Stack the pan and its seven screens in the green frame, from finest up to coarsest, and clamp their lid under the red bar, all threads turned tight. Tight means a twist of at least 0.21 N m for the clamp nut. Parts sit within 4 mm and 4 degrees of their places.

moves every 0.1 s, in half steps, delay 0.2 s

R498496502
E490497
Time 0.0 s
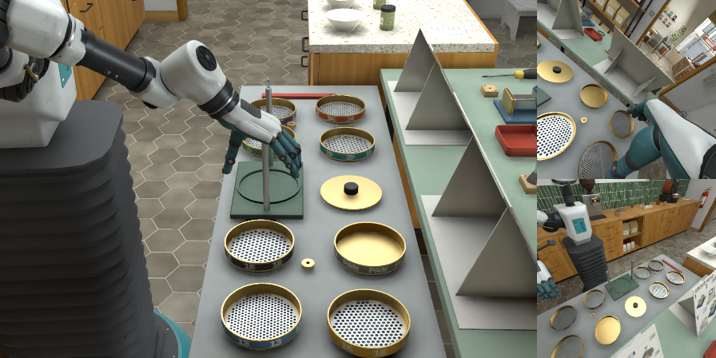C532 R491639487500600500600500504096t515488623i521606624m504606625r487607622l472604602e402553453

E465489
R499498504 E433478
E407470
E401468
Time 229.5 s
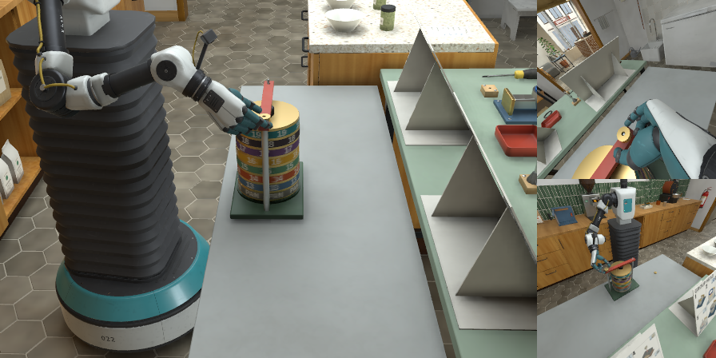C532 R492649556571554545543519411026t515518625i515576626m506543574r490541566l479539560e374644582

R498502497502474468500t501510499i501491499m500500499r500500499l500500499
R500500496501476471500t502523494i503478495m500500497r500500497l500500497
R500500496501480474500t500507499i500495500m500501500r499500500l501500500
R499500498501482478500t500512497i501486497m500501499r500500499l501500499
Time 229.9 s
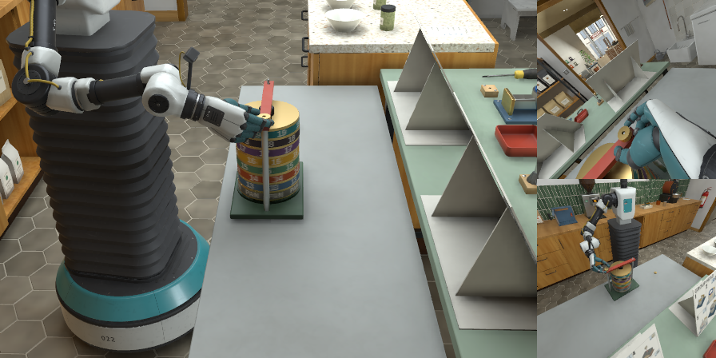C532 R492650556571537560561508421018t516524624i516570625m506543573r490541565l478539559e366639577

R498498501501488486500t498491502i498504501m500500502r500500502l500500502
R499496503500494493500t498490502i499505501l500500501
Rt498489502i499506501m500500502
Rt500497500i500502500
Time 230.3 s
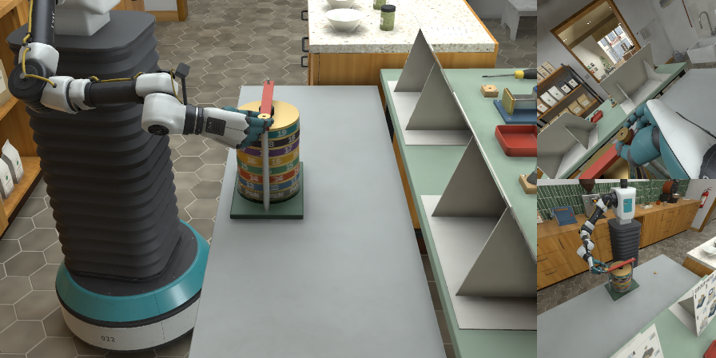C532 R492650556569528567569501428012t516529623i515568625m506544573r490540564l479539559e367635574

Rt500501500
Rt500503500i500499500
Rt500502500i500499500
hold
R501496502
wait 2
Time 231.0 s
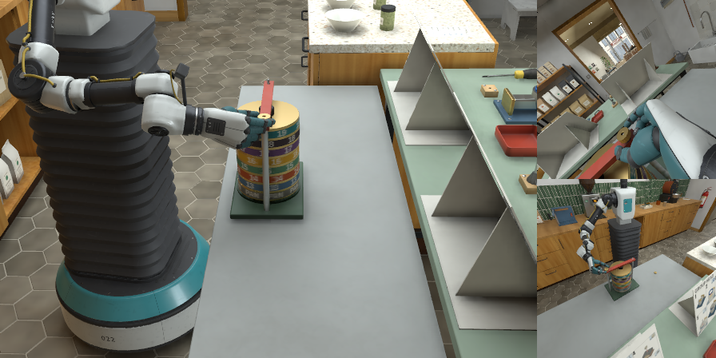C532 R492650556569528567570500428021t515522625i515572626m506544574r490540566l479539560e367635573

hold
R500496504502500499500
R501496502501498497500t500507500i500494500
R501496502t500513500i500488500
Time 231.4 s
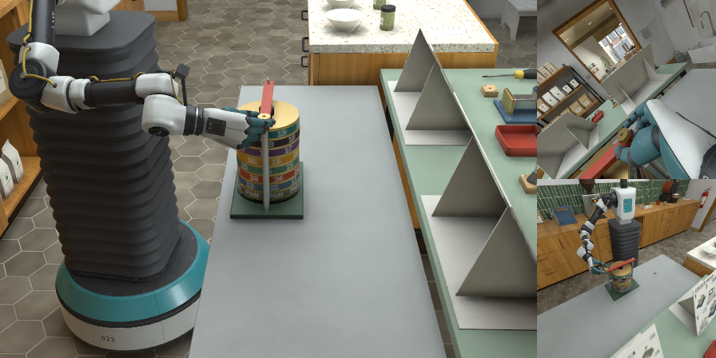C532 R492650555569528567570500428021t515522625i515572625m506544574r490540566l479539560e367635573

Ri500488500
Rt501505498i501496498m500500499
Rt502520492i503482493m500500497r500500498l500500498
Rt504533485i505470486r500500497
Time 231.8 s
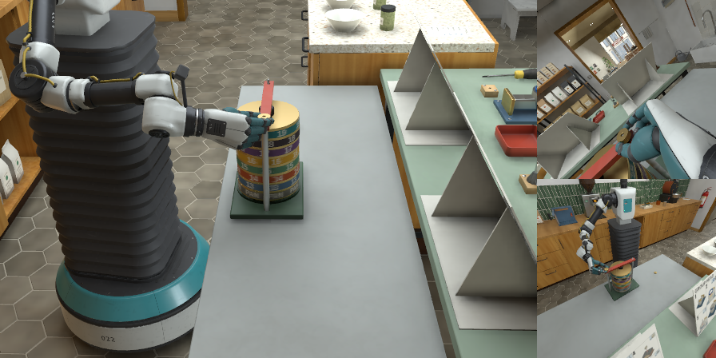C532 R492650555569526568570500429012t514528626i515566627m506544574r490540566l479539560e367635573

R499496503500502500500t505539482i507464482m500500497l501500497
R497496502500512500500t505538481i506464481m500500497r500500497
R498496504500522500500t505539481i505462480m500500497r500500497l501501497
R496496505500526500500i507463481m500500497
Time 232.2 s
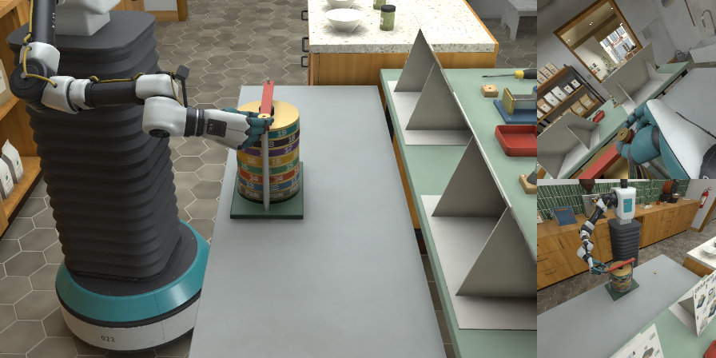C532 R492650556569527568570500429010t515530624i518565625m506544571r490540563l479539557e367635573

R495496503500526500500m500500497r500500497l500500498
R495496503500528500500m500500497l500500498
R493496504499530498500m500500497r500501497l500500498
R493496504499532498500
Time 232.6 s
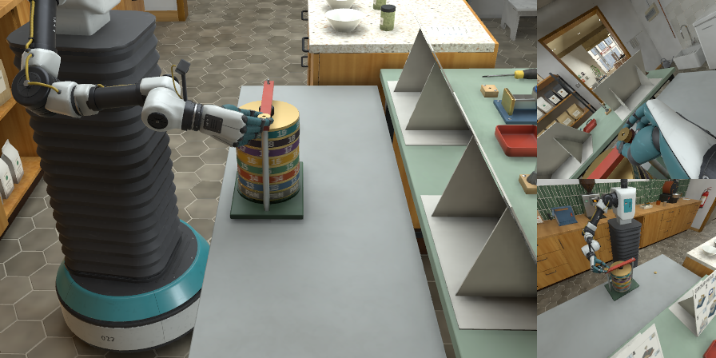C532 R492650556579527555557500418009t515531624i515564625m506544567r490540560l479540554e365641579

R493496504499532498500m500501498l500501498
R492496502502532499500i507463480m500501498r499501499
R492496502502532499500
R490496503500534500500
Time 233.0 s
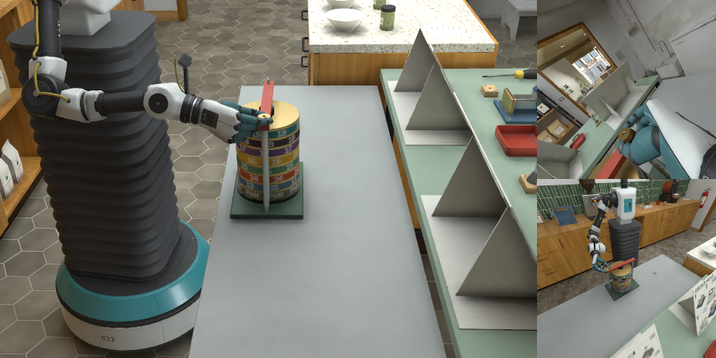C532 R493650556588527538540500408009t514531624i515565625m506544564r490541557l479541552e365649588

R491496505499536498500r500501499l500501500
R491496505499534498500
R491496505499534498500
R490496503500534500500
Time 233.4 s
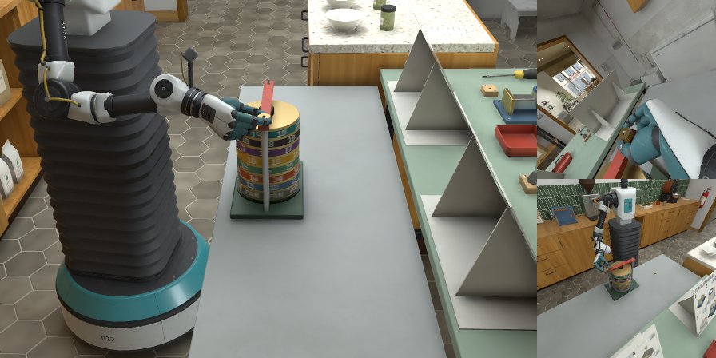C532 R493650557594527522523500403009t514531623i516565625m506545563r490542557l478541551e368655597

R486496504500536500500
R484494505500532500500
hold
hold
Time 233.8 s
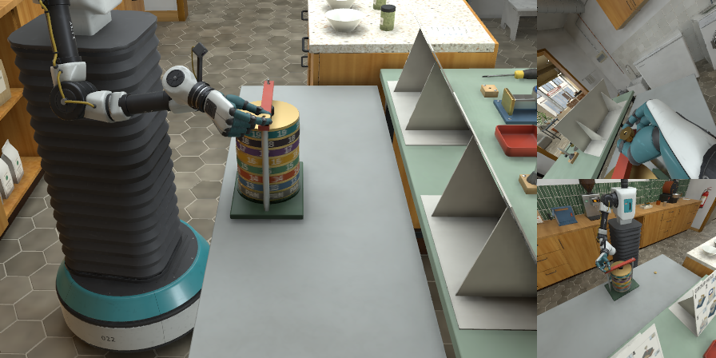C532 R494650557596526499499500400006t515533623i516563625m506545563r490543556l478542551e374659606

R482494501498504501500
hold
hold
R482496501496502500500t504532486i505467484
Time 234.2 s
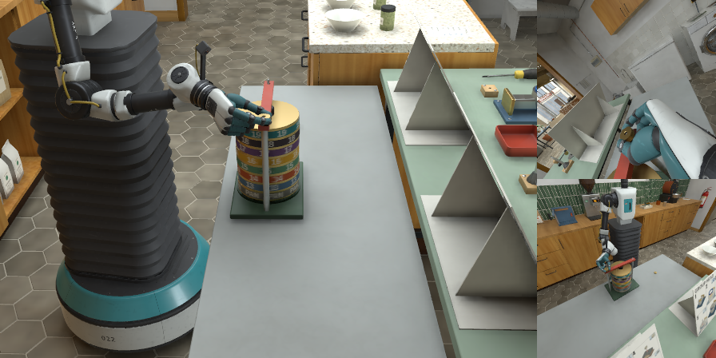C532 R494650557596527494494500400006t515533623i516563625m506545563r490543556l478542551e376660609

R482496501493498500500t502516495i502484495
R483494499496486500500t500499500i500501500
R485494495498470501500t500498500i500502500
R486496492500460500500t499496499i500503499
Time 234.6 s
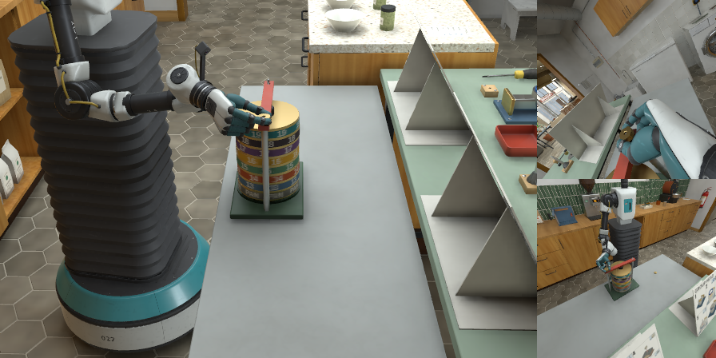C532 R493650557596526495496498400008t516532624i516565626m506545563r490543556l478542551e375660609

R493498492500456500500t499489500i500510500m500499504r500498502l500499501
R500498493501458502500t499488500i499511500m500499506r500499504l501498505
R504496495501458502500t500491500i499506500m500500506l500499503
R503496498501462502500t500498500i499500500m500500506r500499506l501498503
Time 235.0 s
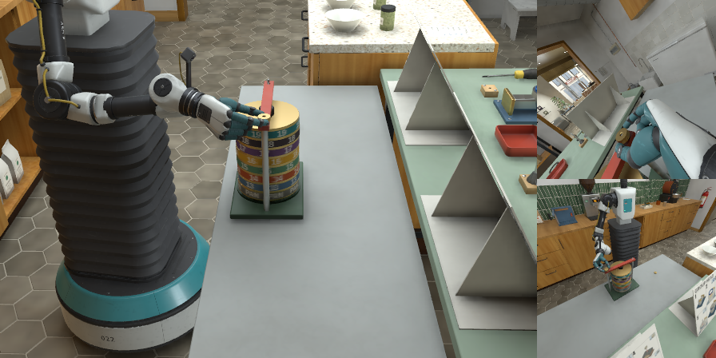C532 R491650556594526520522498402021t515523624i516573625m506544565r490541557l478541552e368656599

R501496497501466502500m500500505l501499504
R501496497501470502500t500505501i500495500m500500504r500499505l501499505
R501496497500470500500t500506500i500495499m500500502l500500503
R501496497500472500500t501520496i502482496m500500499r500500499l500501499
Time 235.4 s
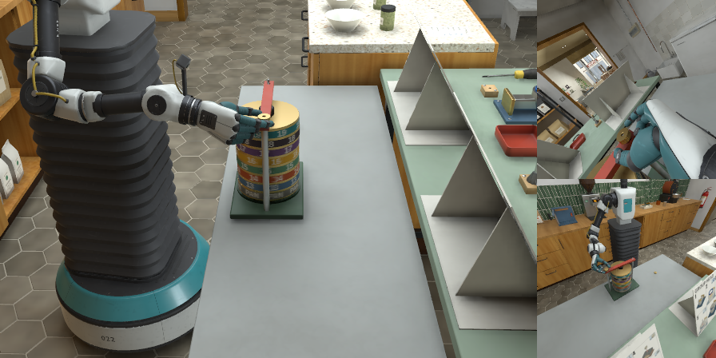C532 R492650556586527543545499411027t515518624i515575625m506544573r490540564l479539557e365649588

R501498497501474502500t500507499i500493499m500499500r500501500l500501500
R502498499501474502500t500496501i499504501m500500501r500500501l500500501
R502498499501472502500t500494501i499507502
R500494500500478500500t499494501
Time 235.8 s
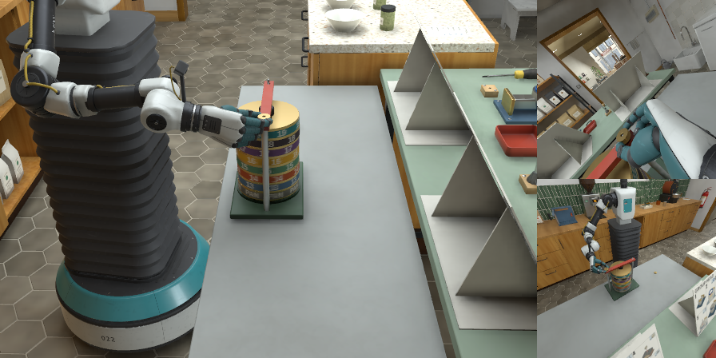C532 R492650555577527558561499420013t515527624i516566624m506543573r490541565l479540558e365641579

R499492503500486500500t500498500i500501500
hold
R500496504t500501500
hold
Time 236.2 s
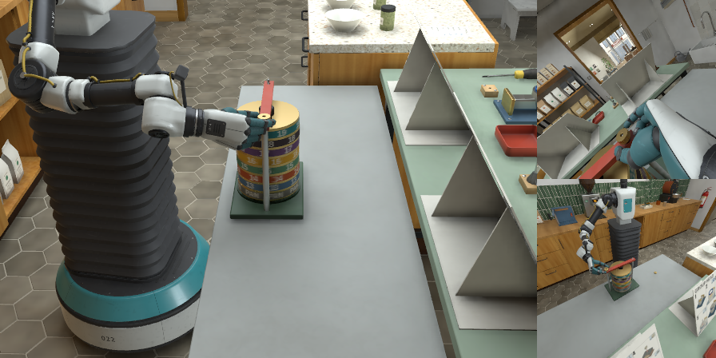C532 R492650555569526567570499428022t515521625i515572626m506544574r490540566l478539560e367635573

hold
hold
R499496503499502503500t500506500i500495500
Rt500512500i500489500
Rt500512500i500489500
